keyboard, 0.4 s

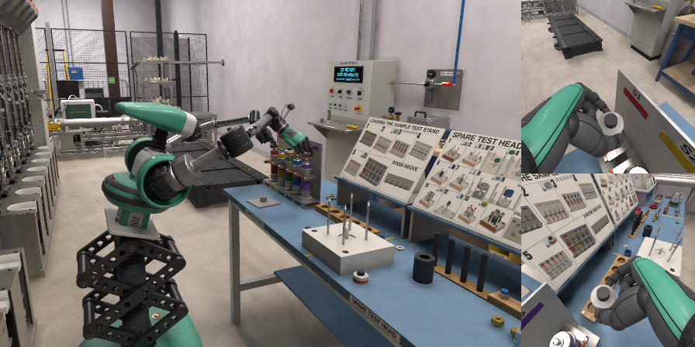R 201 337 1681, 48 81 33, 56 0 -83, 24, tips 15 19 124, 15 72 125, 6 45 63, -10 42 56, -22 42 51. L 70 376 2095, 57 81 13, 23 -1 -97, 23, tips 18 -19 124, 14 -71 125, 6 -45 63, -11 -43 56, -22 -42 51. Base. Camera 1407, 0 25 97, 100 0 0

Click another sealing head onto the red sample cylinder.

R> x15 L> f5 s1 x15 thumb -2 0 0 middle 0 0 -1
